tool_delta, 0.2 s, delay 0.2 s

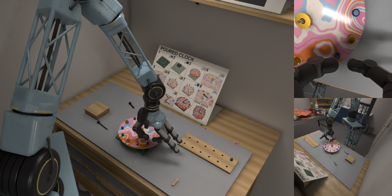R 34 838 829, 0 100 0, 94 0 -34, 14, tips 0 -20 158, 30 121 160, 0 17 161, -30 124 158. Camera 1778, 1 59 80, 100 -2 0

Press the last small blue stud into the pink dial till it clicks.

R516585497500500517501t500500500i500505496m500500500r500500500
